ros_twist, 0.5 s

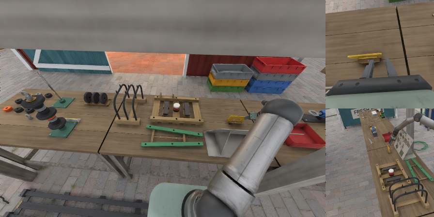R 613 -452 931, 54 0 -84, 0 -100 0, 34. Base. Camera 13 156 1599, 70 6 -72, 8 -100 0

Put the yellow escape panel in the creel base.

twist: {linear: {x: 0.000, y: 0.009, z: -0.059}, angular: {x: 0.01, y: -0.10, z: 0.00}}
gripper: {position: 0.033}
cmd_vel: {linear: {x: 0.000, y: 0.001}, angular: {z: 0.000}}
